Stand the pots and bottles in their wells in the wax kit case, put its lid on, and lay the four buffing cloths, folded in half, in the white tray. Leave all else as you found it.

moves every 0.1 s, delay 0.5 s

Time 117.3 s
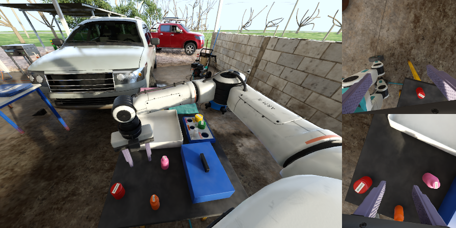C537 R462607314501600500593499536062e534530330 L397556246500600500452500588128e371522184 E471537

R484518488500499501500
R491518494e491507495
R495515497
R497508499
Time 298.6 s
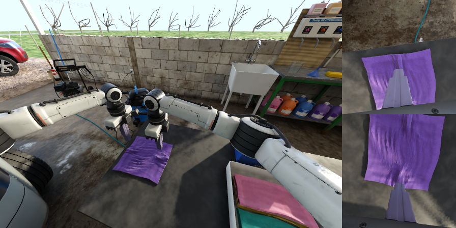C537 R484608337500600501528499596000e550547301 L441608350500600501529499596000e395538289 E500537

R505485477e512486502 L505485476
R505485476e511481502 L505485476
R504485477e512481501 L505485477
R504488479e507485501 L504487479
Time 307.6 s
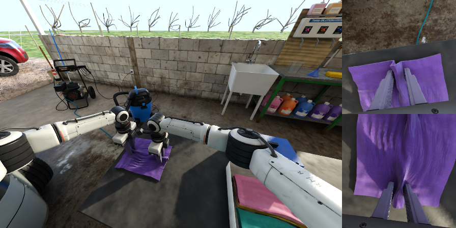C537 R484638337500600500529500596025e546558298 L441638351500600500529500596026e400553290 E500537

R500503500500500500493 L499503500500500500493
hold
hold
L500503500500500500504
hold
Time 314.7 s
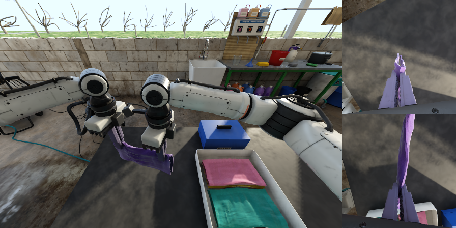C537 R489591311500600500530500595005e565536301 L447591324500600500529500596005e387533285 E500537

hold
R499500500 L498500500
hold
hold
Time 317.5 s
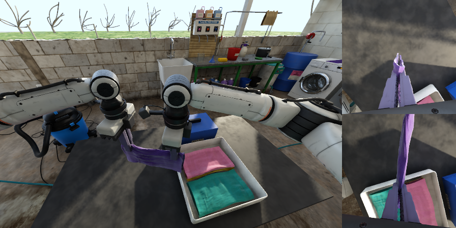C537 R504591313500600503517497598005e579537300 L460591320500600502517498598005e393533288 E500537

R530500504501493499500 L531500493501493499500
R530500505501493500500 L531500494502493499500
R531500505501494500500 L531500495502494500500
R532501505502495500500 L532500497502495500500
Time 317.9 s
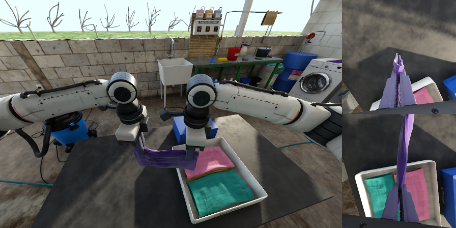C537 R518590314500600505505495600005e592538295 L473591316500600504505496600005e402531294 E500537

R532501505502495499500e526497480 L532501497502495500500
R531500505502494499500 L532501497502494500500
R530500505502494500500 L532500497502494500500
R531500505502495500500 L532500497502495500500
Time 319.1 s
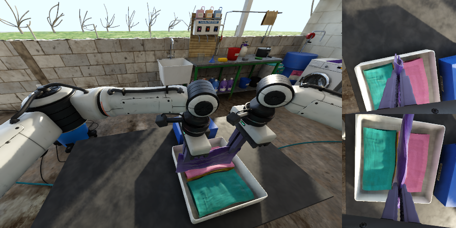C537 R559591320498599512479488597005e622538269 L515591311497599512479488597005e444530302 E500537

R500518500 L500518500
R500513499 L500514500501500500500
R500507500 L500507500
hold
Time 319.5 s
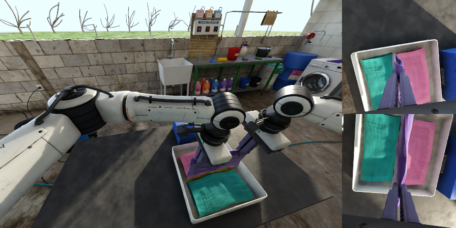C537 R568599320496599515477484596005e627539260 L524598310496599515477484596005e452532301 E500537

hold
L500500500
hold
hold
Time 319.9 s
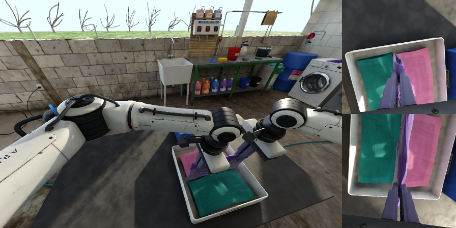C537 R568605320496599517477483596005e627541260 L525606310496599517477483596005e452535301 E500537

hold
hold
hold
hold
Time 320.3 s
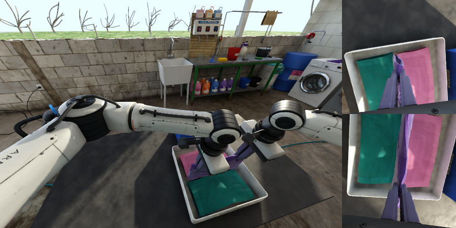C537 R568606320496599517477483596005e627541260 L524606310496599517477483596005e452535301 E500537

R500502500 L500502500
R500504499 L500504499
R501507498 L501506498
R501508497 L501508497
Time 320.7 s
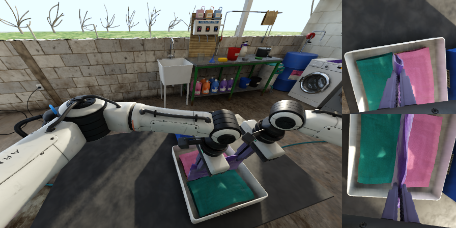C537 R568606320496599516477483596005e627541260 L524606310496599517477483596005e452535301 E500537

R502508494 L501509494
R502508491 L502509491
R502509489 L503508490
R502509490501500501500 L502508490
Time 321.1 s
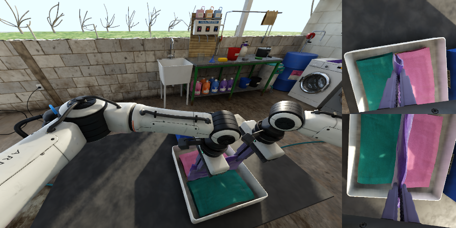C537 R568607320496599516477483596005e627541259 L525607310496599517477483596005e452536301 E500537

R503509490 L502509490501500501500
R503509490 L503509489
R503509490501500500500 L503509489501500500500
R502510490 L502510490
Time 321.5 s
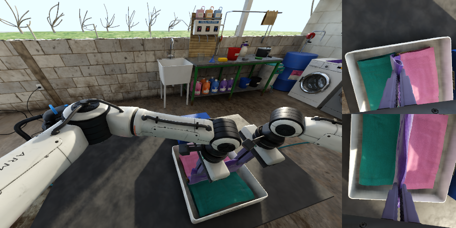C537 R569611317496599516477483596005e629542256 L525611307496599517477483596005e453538300 E500537

R502510490501500500500 L502510491501500500500
R502509490 L502509491
R502509490501499500500 L502509490501500500500
R503510491502500500500 L502510490
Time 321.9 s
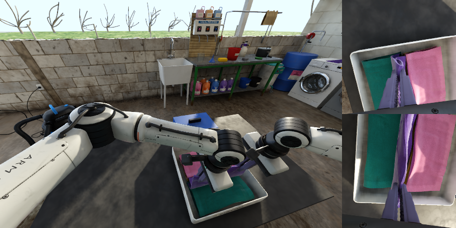C537 R570615313495598518477482596005e630542252 L526615302495598518477482596005e456540300 E500537

R502510490 L502510490501500501500
R502509490 L503509490
R502509490 L503509490
R503509490 L502510490
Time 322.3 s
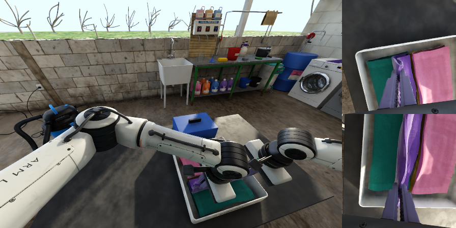C537 R571619308495598519477481595005e632542248 L527619298496598519477481595005e457542299 E500537

R503509490 L502509490
R502509490 L503509490
R502508491 L502508491
R502507493 L501507493
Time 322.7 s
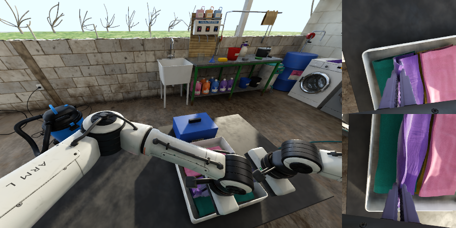C537 R572623304495598520477479595005e633542244 L529623293495598520477479595005e460545298 E500537

R501506495 L501505495
R501504497 L501504496
R501502498 L501502498
hold
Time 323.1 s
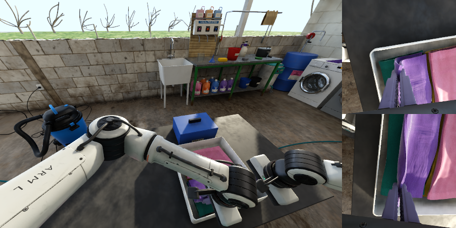C537 R573627299495598520477479595005e634542241 L530627289495598520477480595005e463547297 E500537

hold
hold
R501498499498500500513 L500498499498500499513
R501496499495500499514 L501497499496500498515
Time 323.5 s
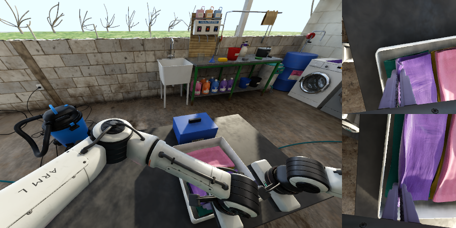C537 R574629297495598520477479595005e634542240 L530629287495598520477480595005e463548296 E500537

R500495499495500499500 L501496499495500499500
R500495498496500499500 L500495498496500499500
R501495498497500499500 L500494498497500499500
R500494498497500499500 L501494498497500500500
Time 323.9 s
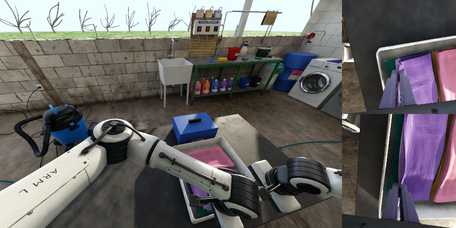C537 R574629297495598519477480595005e634542240 L530629287495598519477481595005e463548297 E500537

R500494498497500499500 L501494498497500500500
R501495498497500500500 L500495498497500499500
R501495498497500500500 L500495498497500499500
R501495498497500499500 L501495498e498495501
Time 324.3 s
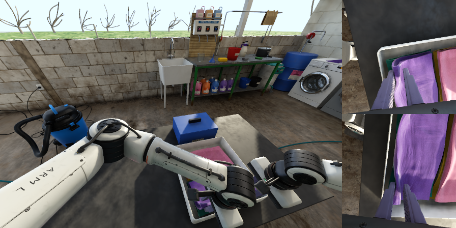C537 R574627296497599513477487596019e633542242 L530627286497599513477487596020e461549297 E500537

R500495497 L501495498498500500500
R500495498498500499500 L501495497497500500500
R501495497497500499500 L500495497497500499500
R501495497 L500495497498500499500
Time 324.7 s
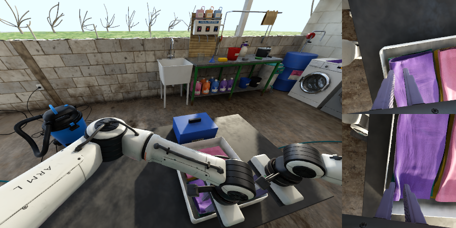C537 R574624295498600508477492597019e633542243 L531624285498600508477492597020e459548298 E500537

R501495496498500500500 L501495496498500499500
R501496495497500500500 L502495495498500500500
R501496496497500499500 L501496496498500500500
R500496496 L501496497498500500500
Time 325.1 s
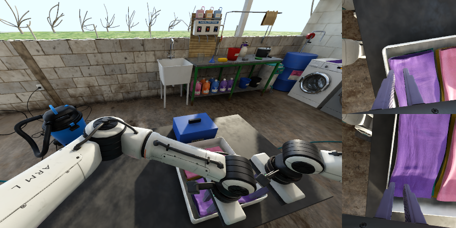C537 R575623294499600504477496597019e633542245 L531623284499600504477496597020e459548298 E500537

R498494498 L499494498
R497491499 L497491498
R494487500 L493488500
R491485501499500500513 L490485501500499500512
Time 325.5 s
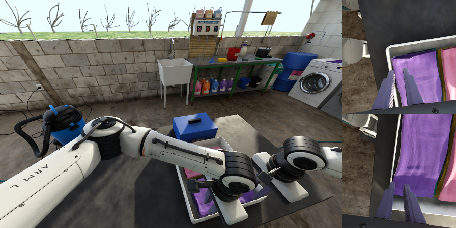C537 R575621292500600501477499597019e633542245 L531621282500600501477499597020e459547298 E500537

R487484505 L486484505
R483484510500500500526 L483484509499500500526
R480486512 L480485513
R479487513500500500510 L480487513500500500519
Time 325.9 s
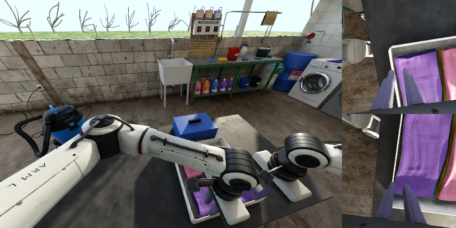C537 R573617292500600501477499597019e632541246 L530617281500600500477499597020e457546299 E500537

R481488512 L482489512
R485490510500500500504 L485490510500500500505
R489493508 L488493507
R492495506 L492495505
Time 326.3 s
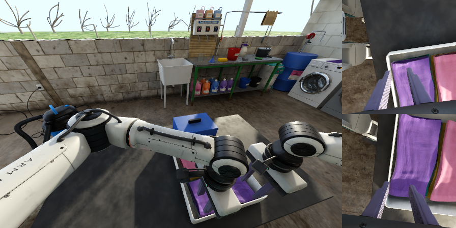C537 R567610295500600500477500597045e629542254 L523610285500600500476500597046e449543301 E500537

L496497503
hold
R500500500
hold
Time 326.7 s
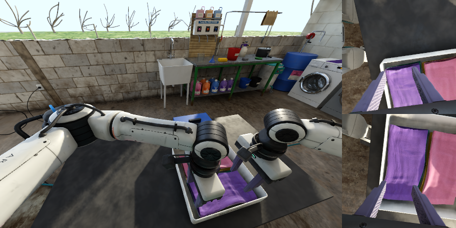C537 R560606300500600500477500597060e625543263 L516606289501600500476500597060e442540302 E500537

R500500500500500500505 L499500500500500500507
R502497500 L495496501
R504492500500500500514e503492497 L491490503500500500521
R506488500 L485485504
R508484499500499500513 L479481505500500501520
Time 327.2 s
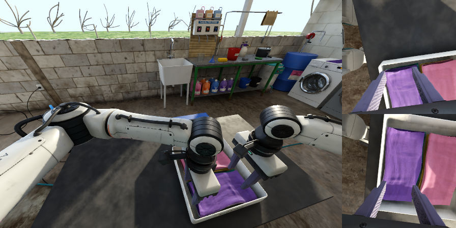C537 R559605301500600500477500597060e624543265 L515605290500600500476500597060e440540302 E500537

R511481499 L471480504e473487499
R513479499500501500507 L464481504500501500504e465488497
R515481497500503500500 L460484503
R518484495500504500505 L458488502500501500505
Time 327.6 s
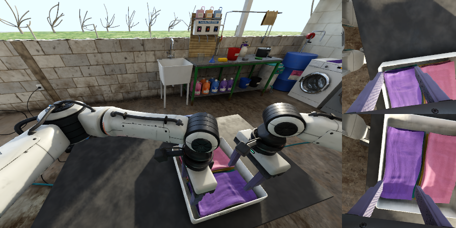C537 R560602301500600500477500597074e625540263 L511601291500600500476500597081e436538302 E500537

R521486493500505500500 L457489501
R522488492499506500505 L457490501499501501504
R523490491499507500500 L457490501
R524490491500507499504 L457490501500501501505
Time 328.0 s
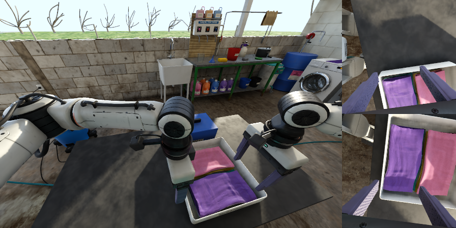C537 R566594300500600500478500598094e628537259 L496593293501600500477500597096e421534301 E500537

R523489491500507499500 L457490501
R523490491500507500505 L457489501500501501504
R523490491500507500500 L457489501
R523490491500506500505 L457490501499501501504e465495468
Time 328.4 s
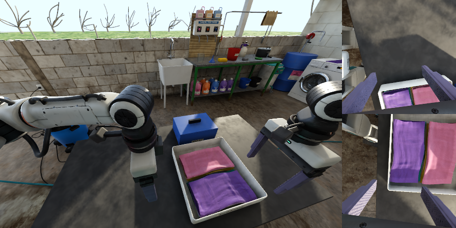C537 R575588296499600500487500599104e632535249 L477588293501600500478500598105e402533294 E500537

R524490491499506499500 L457490502
R524490491499507499505 L457489501500501501505
R523490491500507500500 L457490501
R523490491500507500504 L458490501500501501503
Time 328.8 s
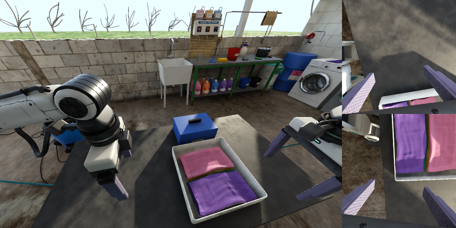C537 R586583292499600500498500600113e635533238 L458584294500600500480500598114e385532282 E500537

R521491492500506499500 L462491501
R517493494500505499500 L468493501
R513495495500504500500 L476495501
R509496496 L484496501
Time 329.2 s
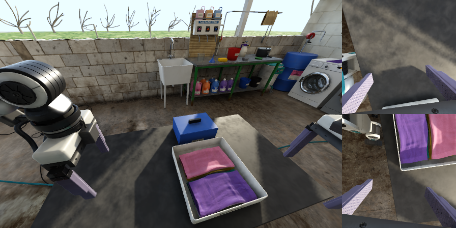C537 R596579289499600500508500600123e636532228 L439579294500600500481500598123e372531266 E500537

R505498498 L491498501
L497499501
L500500500500500500500
hold
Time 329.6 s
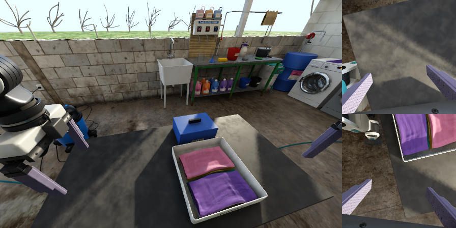C537 R604575286500600500516500599127e636532221 L425575294500600500482500598126e366531254 E500537

hold
R500500500500501500500
hold
hold
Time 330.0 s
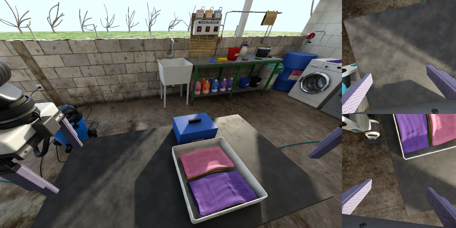C537 R605575285500600500516500599127e635532221 L422575294500600500482500598126e365531253 E500537

hold
hold
hold
hold
hold
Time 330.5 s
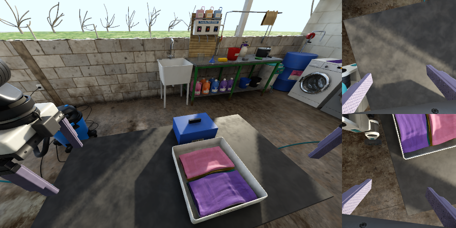C537 R605575285500600500517500599127e635532221 L422575294500600500482500598126e365531253 E500537

hold
hold
hold
hold
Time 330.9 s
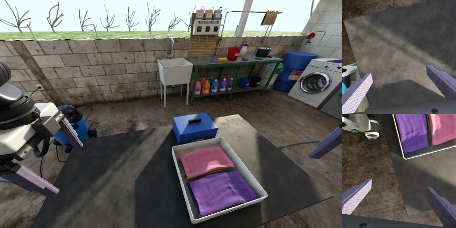C537 R605575285500600500517500599127e635532221 L422575294500600500482500598126e365531253 E500537

hold
hold
hold
hold
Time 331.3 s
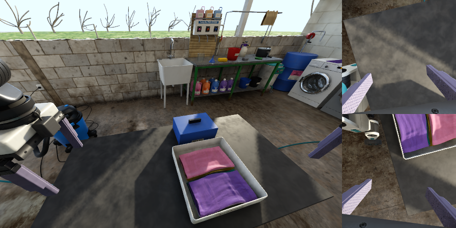C537 R605575285500600500517500599127e635532221 L422575294500600500482500598126e365531253 E500537

done
